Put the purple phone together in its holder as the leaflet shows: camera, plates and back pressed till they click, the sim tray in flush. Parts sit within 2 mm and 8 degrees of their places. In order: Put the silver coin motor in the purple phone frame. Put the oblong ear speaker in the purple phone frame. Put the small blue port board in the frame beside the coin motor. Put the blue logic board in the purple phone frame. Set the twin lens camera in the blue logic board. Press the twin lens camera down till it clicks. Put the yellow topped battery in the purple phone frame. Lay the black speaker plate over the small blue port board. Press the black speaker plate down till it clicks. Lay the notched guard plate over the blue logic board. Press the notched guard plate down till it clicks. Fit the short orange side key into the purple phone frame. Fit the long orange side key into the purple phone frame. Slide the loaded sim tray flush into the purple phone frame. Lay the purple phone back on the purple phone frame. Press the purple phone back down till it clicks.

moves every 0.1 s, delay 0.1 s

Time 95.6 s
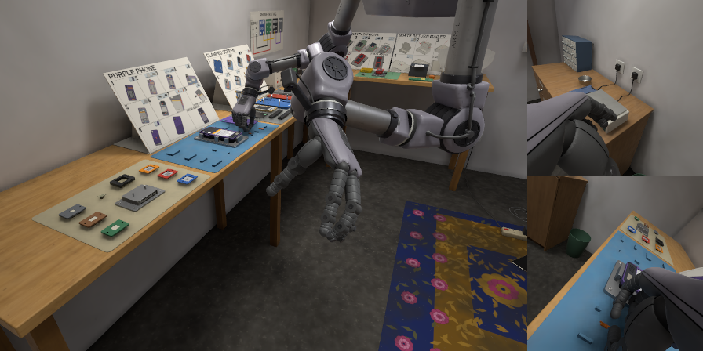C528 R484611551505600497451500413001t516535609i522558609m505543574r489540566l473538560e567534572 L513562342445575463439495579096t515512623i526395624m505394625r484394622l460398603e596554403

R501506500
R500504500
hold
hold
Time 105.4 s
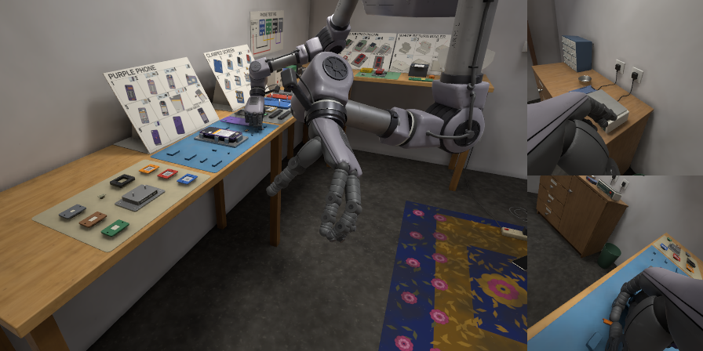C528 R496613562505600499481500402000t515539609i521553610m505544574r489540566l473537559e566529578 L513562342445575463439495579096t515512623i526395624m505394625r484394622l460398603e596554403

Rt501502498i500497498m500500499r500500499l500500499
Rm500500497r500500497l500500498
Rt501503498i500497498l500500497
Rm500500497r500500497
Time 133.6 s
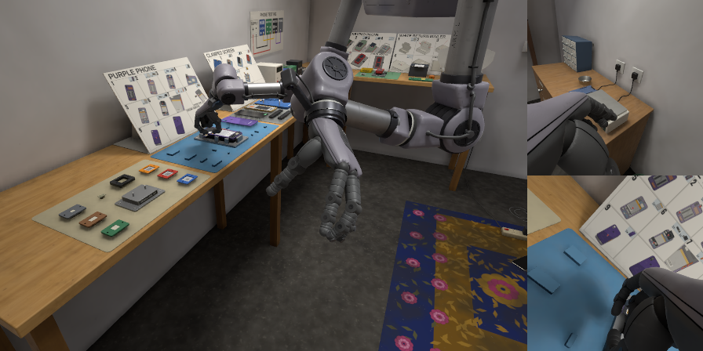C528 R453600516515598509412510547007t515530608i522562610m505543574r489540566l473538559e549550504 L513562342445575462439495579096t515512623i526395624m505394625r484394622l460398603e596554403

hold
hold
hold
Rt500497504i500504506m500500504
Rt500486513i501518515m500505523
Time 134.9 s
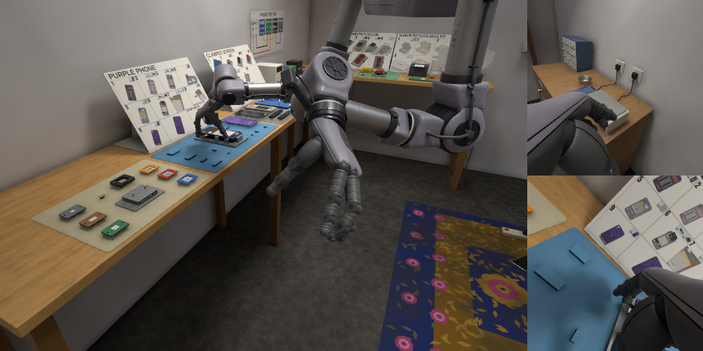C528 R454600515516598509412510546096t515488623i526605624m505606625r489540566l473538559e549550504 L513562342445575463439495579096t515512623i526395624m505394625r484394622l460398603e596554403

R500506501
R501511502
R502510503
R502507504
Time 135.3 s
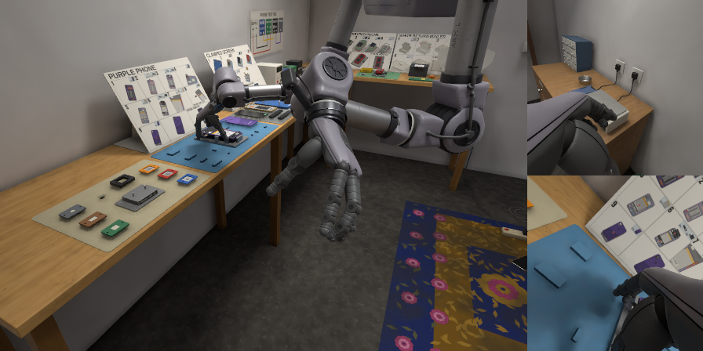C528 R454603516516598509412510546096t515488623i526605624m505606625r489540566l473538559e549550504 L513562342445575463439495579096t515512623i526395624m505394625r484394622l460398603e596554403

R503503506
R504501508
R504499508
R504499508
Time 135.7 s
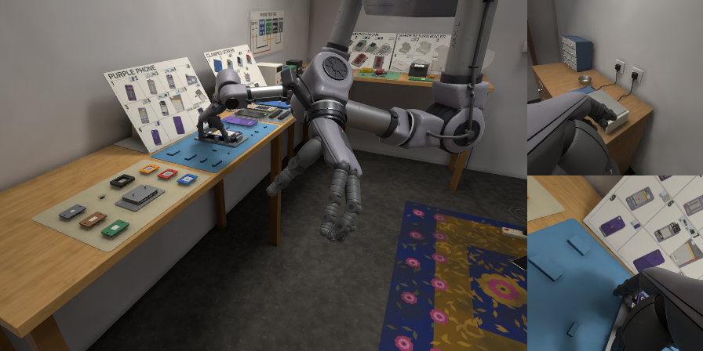C528 R456604519516598509412510546096t515488623i526605624m505606625r489540566l473538559e551551507 L513562342445575463439495579096t515512623i526395624m505394625r484394622l460398603e596554403

R504499508
R503500507
R502500505
R501500503
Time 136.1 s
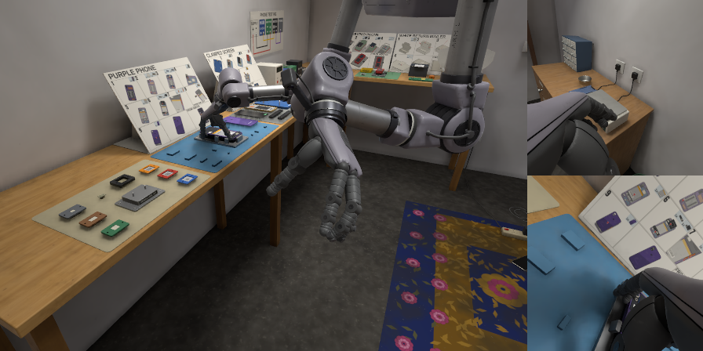C528 R457604521516598509412510546096t515488623i526605624m505606625r489540566l473538559e552552508 L513562342445575463439495579096t515512623i526395624m505394625r484394622l460398603e596554403

R501500503
R502499503m500501500
R502500503
R501500502
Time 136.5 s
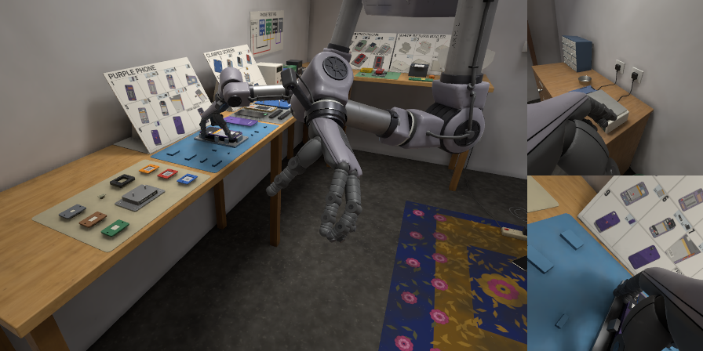C528 R457604522516598509412510545096t515488623i526605624m505606625r489540566l473538559e553552509 L513562342445575463439495579096t515512623i526395624m505394625r484394622l460398603e596554403

R499500499
R497499495
R496494493
R497489494
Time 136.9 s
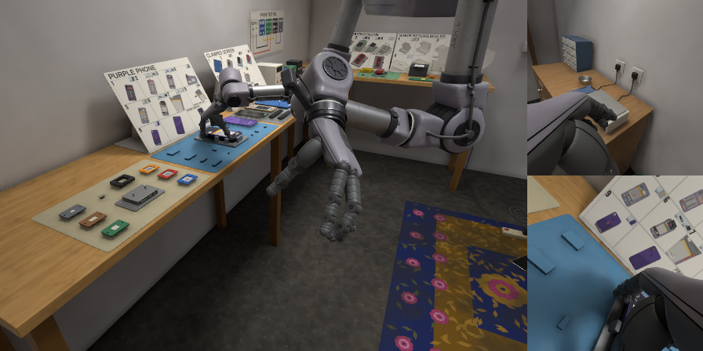C528 R457604521516598509412510546096t515488623i526605624m505607625r489540566l473538559e552552509 L513562342445575463439495579096t515512623i526395624m505394625r484394622l460398603e596554403

R499484498
R501483502
R501488502
hold
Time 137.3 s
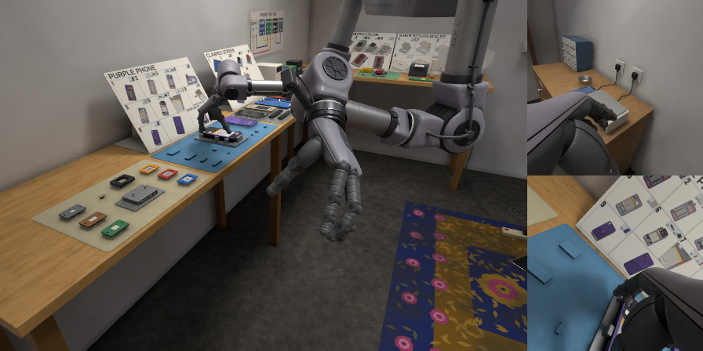C528 R456597520516598509412510546096t515488623i526605624m505607625r489540566l473538559e551551507 L513562342445575463439495579096t515512623i526395624m505394625r484394622l460398603e596554403

hold
hold
R501497505500497500500t500501501i500498501m500498500
R502495512500492502500t500505501i500495501m500495500
R504496522500485506500t500506501i499492501m500491500
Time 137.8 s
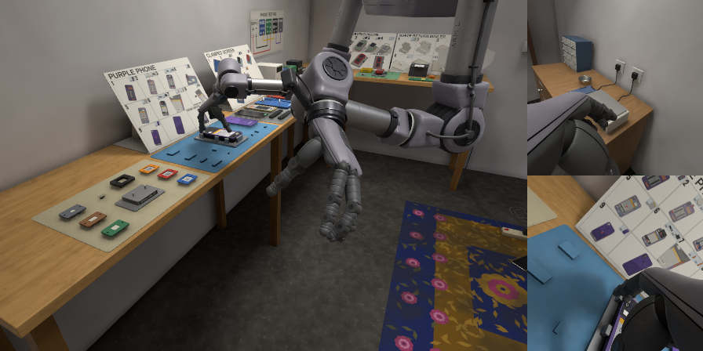C528 R457596521516598509411510545096t515488623i526605625m505606625r489540566l473538559e552552508 L513562342445575463439495579096t515512623i526395624m505394625r484394622l460398603e596554403

R506498529500480511500t500507501i500495500m500495500
R508498532502478514500i500496500m500495500
R508498531504478516500m500497500
R507498529505480517500
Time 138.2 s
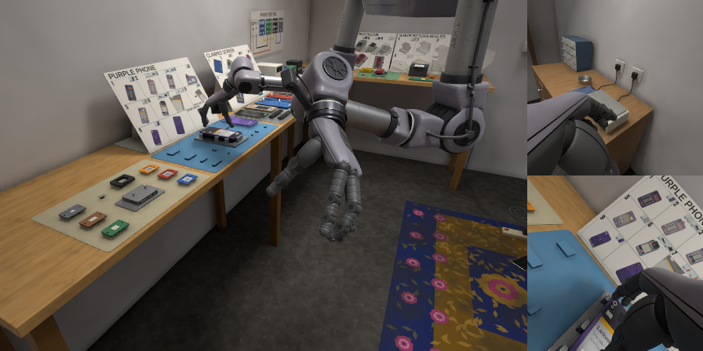C528 R458595532499599513402497520088t515495624i525597625m505599625r489540566l473538559e563554523 L513562342445575463439495579096t515512623i526395624m505394625r484394622l460398603e596554403

R508498530507480516500
R508500531508478510500t500500499
R507502534508476505500t500502501i500497500m500497500
R505502537508476501500t500501500i500499500m500499500
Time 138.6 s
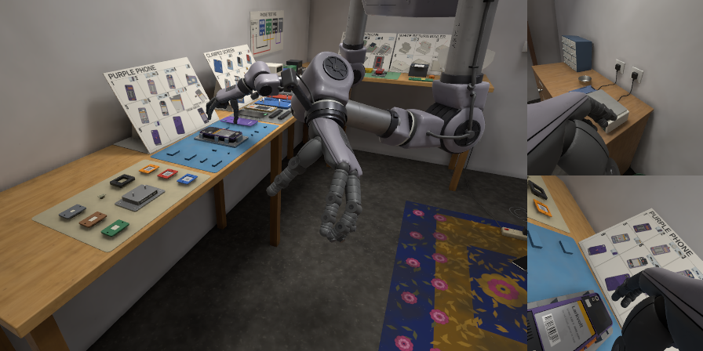C528 R461594545474595519404477487084t515497624i525596626m505596625r489540566l473538559e577550544 L513562342445575463439495579096t515512623i526395624m505394625r484394622l460398603e596554403

R506503539508475498500
R505504537507476495500i500502500m500501500
R505505537506476491500i500501500
R504507534502478487500
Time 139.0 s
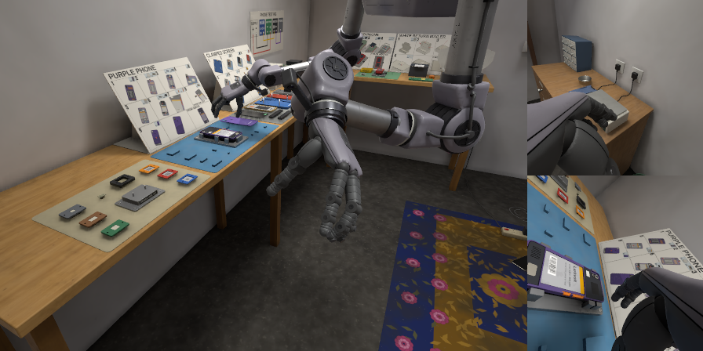C528 R463596561469593520415482451082t515498625i525595626m505595625r489540566l473538559e577537569 L513562342445575463439495579096t515512623i526395624m505394625r484394622l460398603e596554403

R502507531497479484500
R502508531495480482500
R501508530493479483500
R502510528493479486500
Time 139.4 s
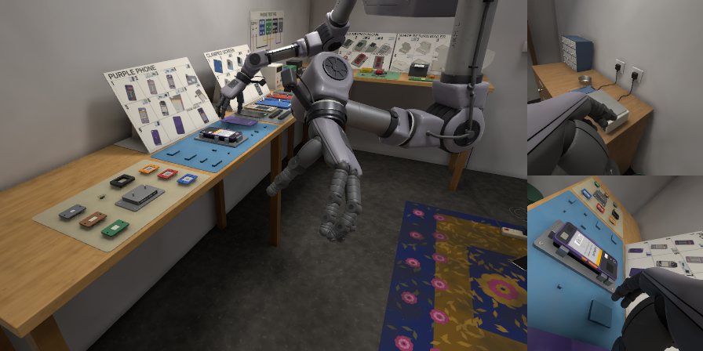C528 R465599575484598512432498427083t515498624i525596626m505595625r489540566l473538559e563525582 L513562342445575463439495579096t515512623i526395624m505394625r484394622l460398603e596554403

R502510526493480490500
R502512519495484493500
R501512507497489496500
R502510500499494498500
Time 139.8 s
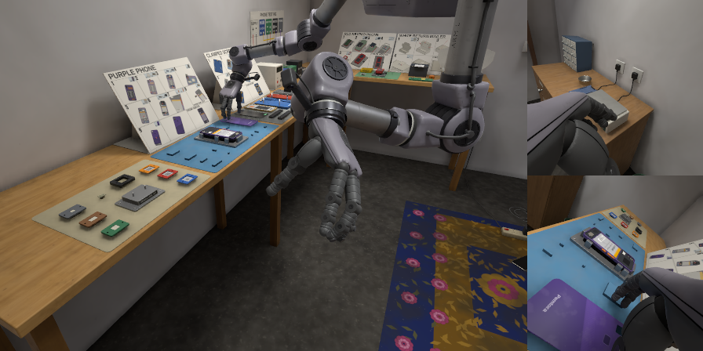C528 R466603586497600500455498411083t515498624i525596626m505595625r489540566l473538559e542524576 L513562342445575463439495579096t515512623i526395624m505394625r484394622l460398603e596554403

hold
hold
hold
hold
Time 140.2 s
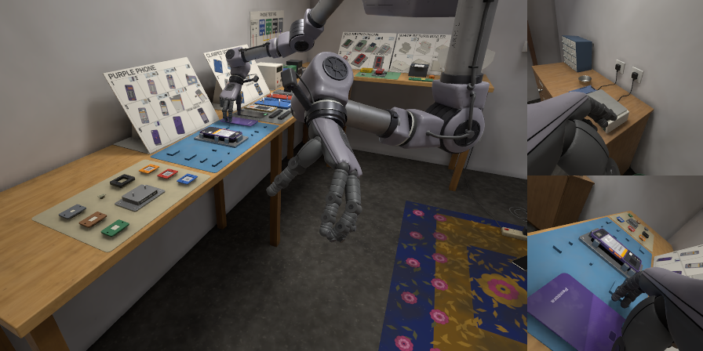C528 R467606587499600499460498409083t515498624i525596626m505595625r489540566l473538559e537524573 L513562342445575463439495579096t515512623i526395624m505394625r484394622l460398603e596554403

hold
R500503501500502499500
R500506501500504499500
R500507500500504500500
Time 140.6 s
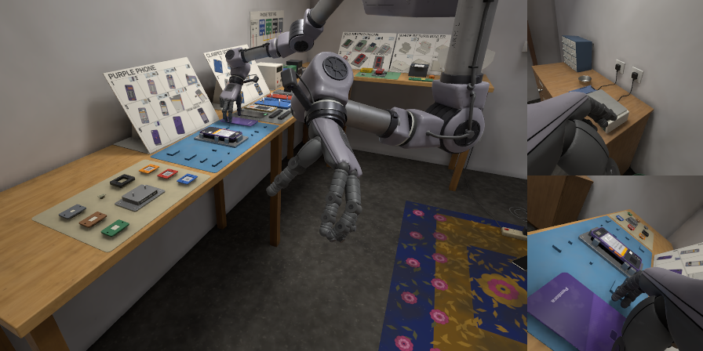C528 R467607587500600499458499409083t515498624i525596626m505595625r489540566l473538559e536524573 L513562342445575463439495579096t515512623i526395624m505394625r484394622l460398603e596554403

R500507500
R500506500
R499503500
R500502501
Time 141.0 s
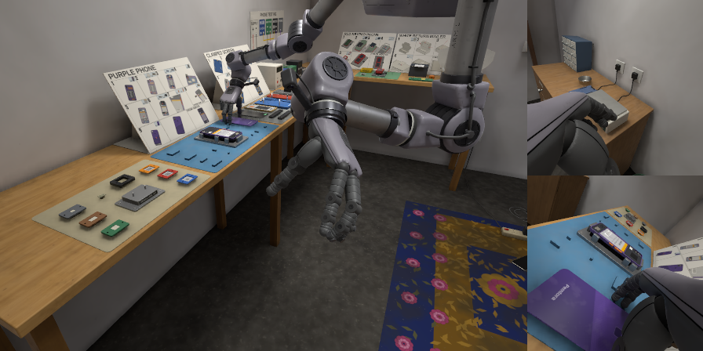C528 R467609587499600499455498410083t515498624i525596626m505595625r489540566l473538559e535525571 L513562342445575463439495579096t515512623i526395624m505394625r484394622l460398603e596554403

hold
R500500500
Rt500501500i500499500m500498500
Rt500505500i500496500m500495500
hold
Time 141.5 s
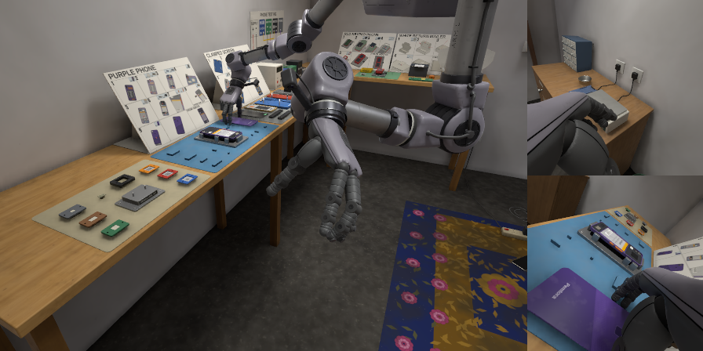C528 R467609587499600499455499410081t515498625i525595626m505594625r489540566l473538559e534525571 L513562342445575463439495579096t515512623i526395624m505394625r484394622l460398603e596554403

Rt500504500i500496500m500495500
Rt500504500i500496500m500495500
Rt500504500i500496500m500499500
Rt500499500i500496500m500501500
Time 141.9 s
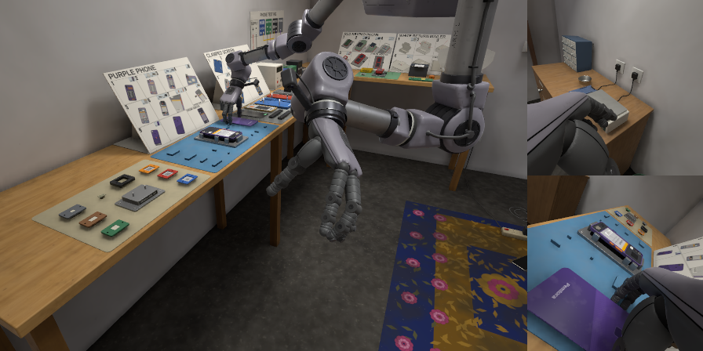C528 R467609587499600499455499410072t515503624i524590626m505590625r489540566l473538559e534525571 L513562342445575463439495579096t515512623i526395624m505394625r484394622l460398603e596554403

Rt500503500i500499500m500498500
Rt500508500i500498500m500495499r500500498l500500499
Rt500514500i500496500m500493499r500500497l500500497
hold
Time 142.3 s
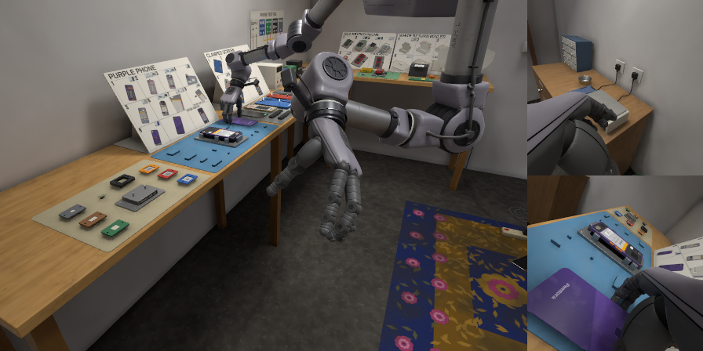C528 R467609587499600499455499410071t515504624i524590625m505589625r489540564l473538558e534525571 L513562342445575463439495579096t515512623i526395624m505394625r484394622l460398603e596554403

Rt501513500i500494500m500493500r500500497
Rr500500497l500500498
Rl500500498
Rr500500497l500500498
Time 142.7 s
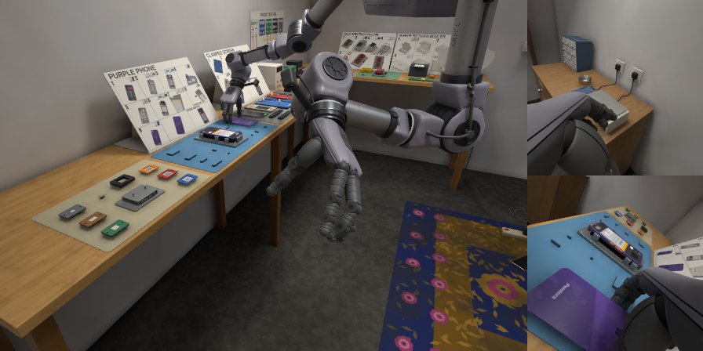C528 R467609587499600499455499410070t515504624i524589625m505589625r489540561l473538555e534525571 L513562342445575463439495579096t515512623i526395624m505394625r484394622l460398603e596554403

Rl500501498
R500498500
R500496500r500501498l500501498
R500490500
R499483497501500502500
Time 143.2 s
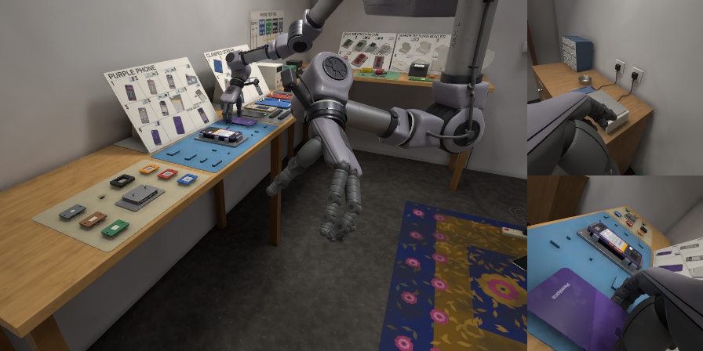C528 R467609587499600499455499410070t515504624i524589625m505589625r489540558l473539553e535525572 L513562342445575463439495579096t515512623i526395624m505394625r484394622l460398603e596554403

R497478489504501506500r500501499l500501499
R496478478506500510500
R496484469506500513500
R494489464505500514500r500501499
